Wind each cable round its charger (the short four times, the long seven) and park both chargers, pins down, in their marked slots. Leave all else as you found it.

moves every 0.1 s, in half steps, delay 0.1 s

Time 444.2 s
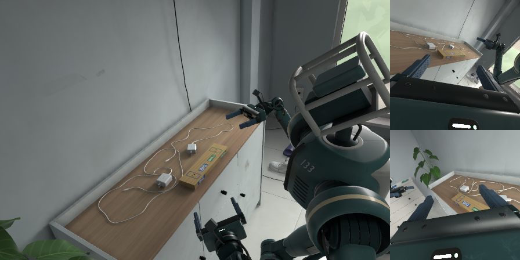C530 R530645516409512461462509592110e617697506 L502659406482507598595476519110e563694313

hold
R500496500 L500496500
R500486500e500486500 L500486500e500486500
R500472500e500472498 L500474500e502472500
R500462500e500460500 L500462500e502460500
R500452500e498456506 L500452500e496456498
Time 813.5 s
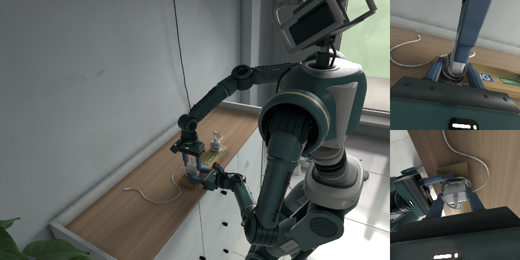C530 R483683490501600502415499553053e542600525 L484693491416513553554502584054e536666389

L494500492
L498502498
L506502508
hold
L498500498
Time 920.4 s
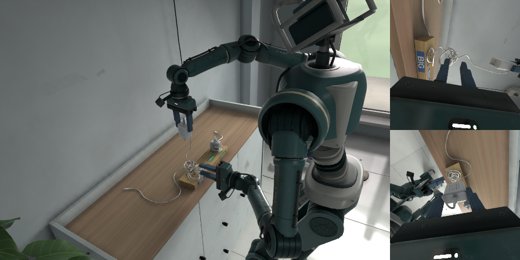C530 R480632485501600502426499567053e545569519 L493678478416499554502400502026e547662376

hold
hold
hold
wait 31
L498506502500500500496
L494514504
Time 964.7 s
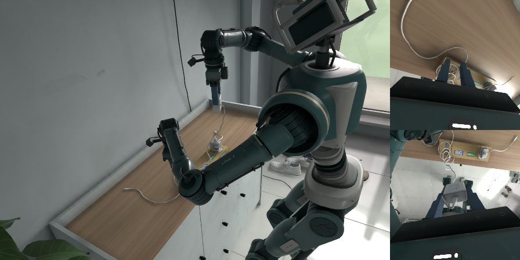C530 R512605486502600500521499598053e555567545 L467680490501598518533482593024e490635410

L533528554492538496500
L528522538496526498500
L517514525496516500500
hold
hold
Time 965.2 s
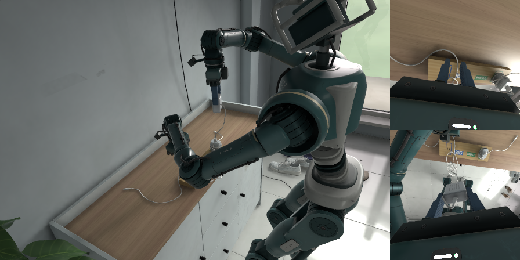C530 R512605486502600500521500598053e555567545 L473685500507599511553487584024e491635422

hold
hold
hold
hold
hold
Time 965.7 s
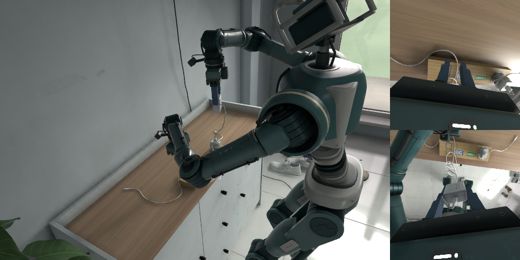C530 R512605486502600500521500598053e555567545 L473685500507599512553487584024e491635421

hold
hold
hold
hold
hold
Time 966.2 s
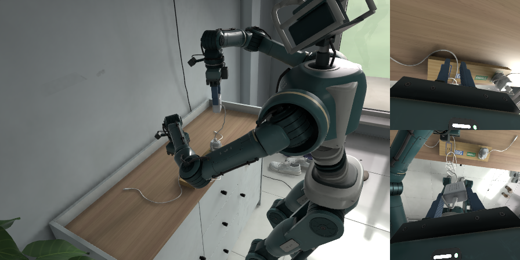C530 R512605486502600500521500598053e555567545 L473685500507599512553487584024e491635421

hold
hold
L502510502498494500508
L506520504496488500500
L508530504496484500500
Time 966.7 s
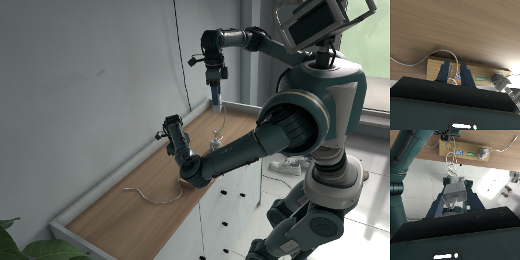C530 R512605486502600500521500598053e555567545 L473687500506599510549488586032e491636422

L510534503494480500500
L508530504494482500500
L506520504496488500500
hold
L500502500
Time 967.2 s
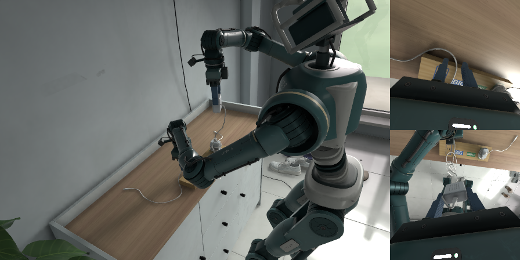C530 R512605486502600500521500598053e555567545 L475693501504600507538492592032e494638424

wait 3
L500502500
L500508500
L500512500
L500512500
L500510500
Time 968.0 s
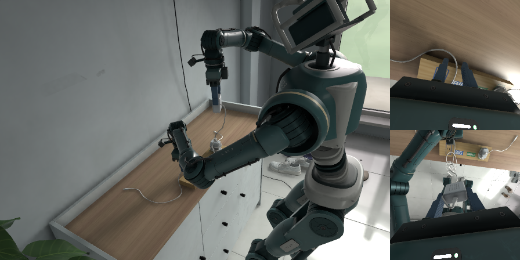C530 R512605486502600500521500598053e555567545 L475695501504600507538492592032e494639424

L500510500
L500512500
L500512500
L500512500
L500512498
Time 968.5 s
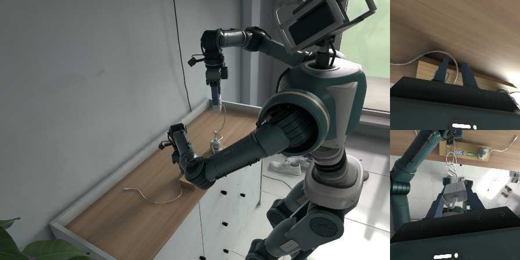C530 R512605486502600500521500598053e555567545 L475698501504600507538491592032e494640425

L500510498
hold
hold
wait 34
L500502500
L500506500
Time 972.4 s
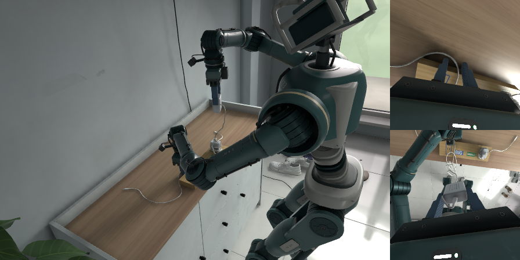C530 R512605486502600500521500598053e555567545 L475700500504600507538492592032e495640425

L500508500
L500508500
L500506500
hold
hold
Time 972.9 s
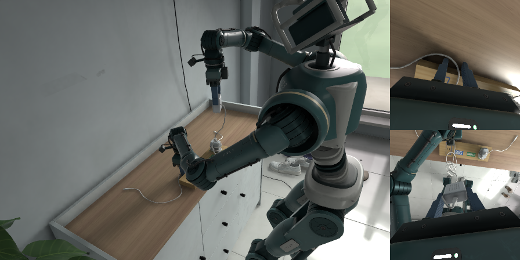C530 R512605486502600500521500598053e555567545 L475701500504600507538491592032e495641425

hold
L500500500500500500496
hold
L500500500500500500496
L500500500500500500496
hold
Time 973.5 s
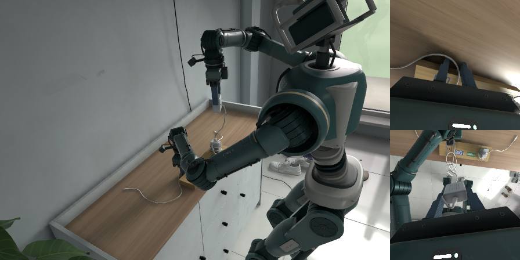C530 R512605486502600500521500598053e555567545 L475701500504600507538491592024e495641425

L500500500500500500496
hold
L500500500500500500496
hold
L500500500500500500496
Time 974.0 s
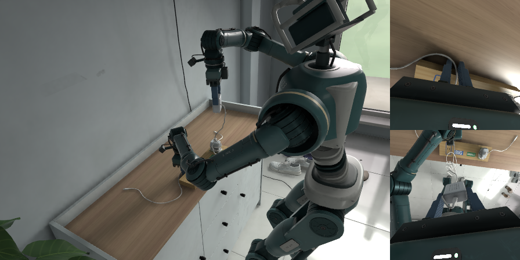C530 R512605486502600500521500598053e555567545 L475701500504600507538491592016e495641425

hold
L500500500500500500497
hold
L500500500500500500497
hold
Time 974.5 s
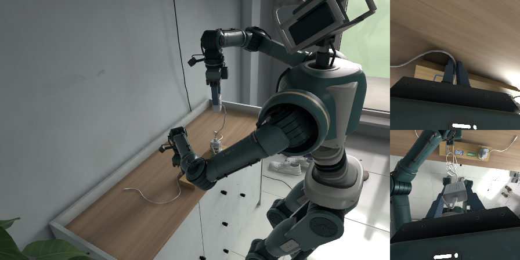C530 R512605486502600500521500598053e555567545 L475701501504600507538491592005e495641425

L502500500500500500497
hold
L500500500
hold
hold
L500500500500500500506
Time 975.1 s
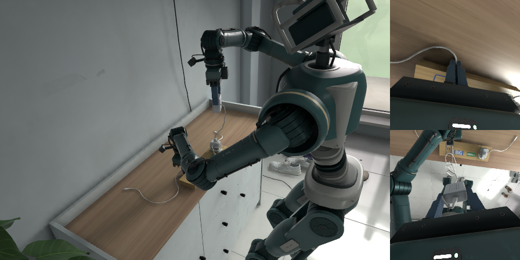C530 R512605486502600500521500598053e555567545 L475701501504600507538491592002e495641425

L498494500500496500500
L492484502500492500500
L484466503502484500500
L478452501504478502500
L478454497506476504500
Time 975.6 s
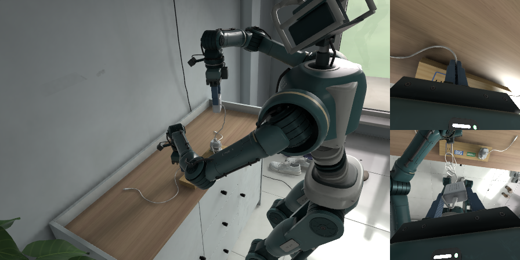C530 R512605486502600500521500598053e555567545 L472696501503600509530491595003e495640425

L480464497506480504500
L488480499504488502500
hold
hold
hold
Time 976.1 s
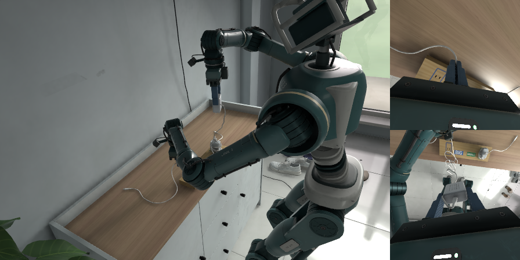C530 R512605486502600500521500598053e555567545 L469690501500599513518488598003e493638422

L500500500
hold
hold
hold
hold
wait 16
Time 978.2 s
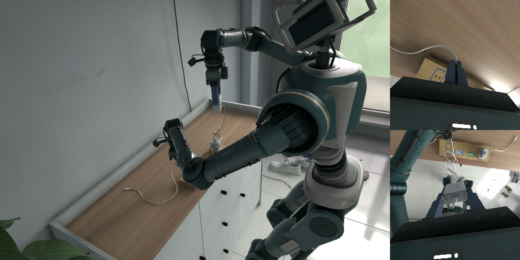C530 R512605486502600500521500598053e555567545 L469690501500599513518488598003e493638422

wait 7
R500498502500506500500 L496478498500492502500
R500498506500512500500 L492456498502486504500
R503498510500518500500 L486432497504478506500
R503498512500522500500 L484418495504474506500
R501496514500526500500 L482408495504472508500
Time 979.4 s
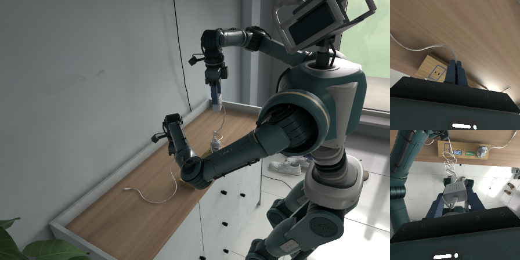C530 R513605488502600500531500595053e556566546 L467679500495599514506486599003e490634420

R501496514500526500500 L482410493504470508500
R501498514500526500500 L477414487506470508500
R501498512500526500500e511490509 L471416478507470510500
R503498512500526500500 L462422468507470510500
R503496514500526500500 L458430460504472508500
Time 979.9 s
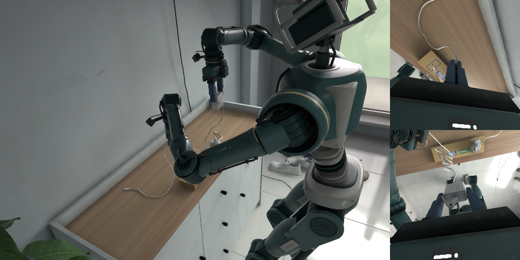C530 R513604491502600499551500586053e558565549 L461657497483597517482480596003e487628419

R501496514500526500500 L453440451504472508500
R501498514500526500500 L449444447504472508500
R501498512500526500500 L447448443504472508500
R501496514500526500500 L445448441505474510500
R501496514500526500500 L447450441507474510500
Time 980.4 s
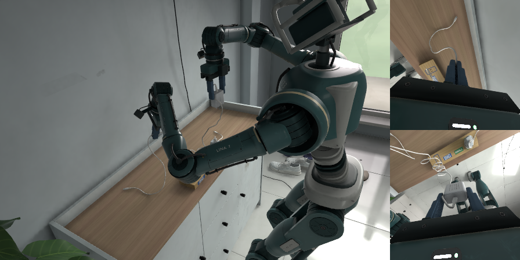C530 R513604494502600499571500571053e560564551 L448640484471595515459474587003e484622411

R503498514500526500500e513490509 L447450441506474508500
R503498514500526500500 L447450441504474508500
R501496514500526500500 L446452439505474510500
R501496514500526500500 L446458437505478510500
R501496514500526500500 L446460433505480510500
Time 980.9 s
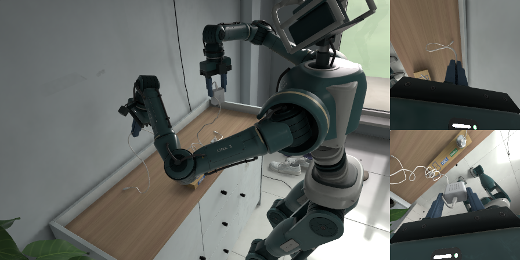C530 R514603498501600498586500551053e563562554 L433627468460591512442465574003e483616403

R503498514500526500500 L446466429503484510500
R503498512500526500500 L448470429503486510500
R501498512500526500500 L448472429503488510500
R501496514500526500500e510490505 L448474427503490510500
R501496514500526500500e512488505 L448476425501490510500
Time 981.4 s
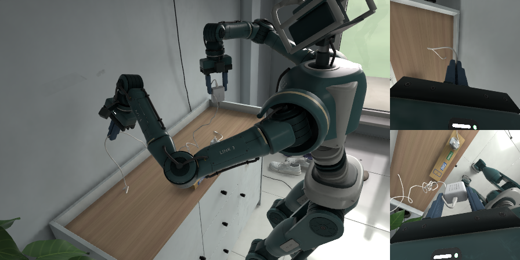C530 R514602502501600498596500528053e565562556 L419618449451587508435457563003e483611393

R501496514500526500500 L448476425501490512500
R501498514500526500500 L450478427503490512500
R501498514500526500500 L450478427503490510500
R501498514500526500500 L454478432502492508500
R503496514500524500500 L461480444500492508500
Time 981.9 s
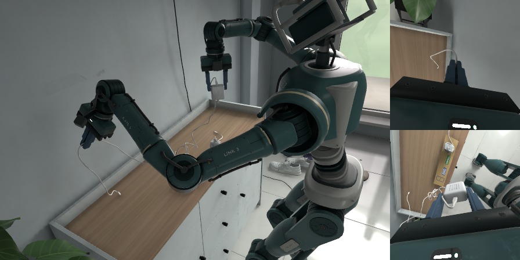C530 R514602506500600497600500501053e569560558 L404611427442581504434450556003e485607385

R503498510500520500500 L470486458500494508500
R500498508500514500500 L480490471500496506500
L489496485
hold
L500500500
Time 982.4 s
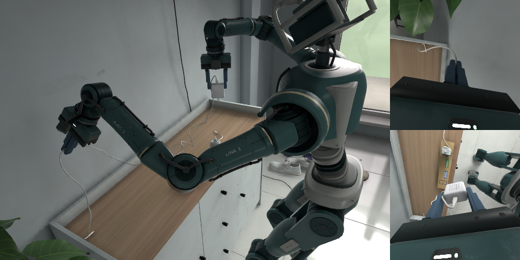C530 R515601508500600497599500488053e570559559 L398608418438579503434446553003e486605383

hold
hold
hold
hold
hold
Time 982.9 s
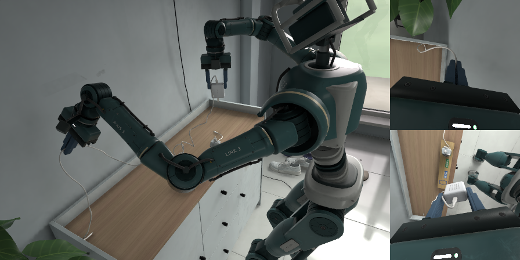C530 R515601508500600497599500488053e570559559 L398608418438578503434446553003e486605383

hold
hold
hold
hold
hold
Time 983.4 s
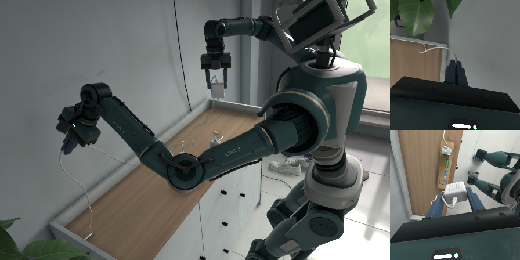C530 R515601508500600497599500488053e570559559 L398608418438579503434446553003e486605383

hold
hold
hold
hold
hold
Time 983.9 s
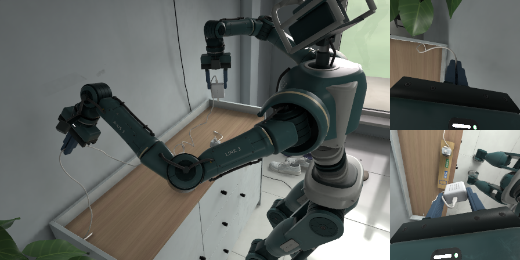C530 R515601508500600497599500488053e570559559 L398608418438579503434446553003e486605383

hold
hold
hold
hold
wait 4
R509498512500502500500
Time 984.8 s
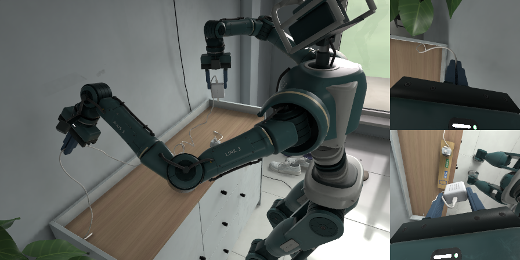C530 R515601508500600497599500488053e570559559 L398608418438579503434446553003e486605383

R517498525
R530498542500502500500e536498530
R537500556500504500500e550500539
R542500562
R544500564500504498500
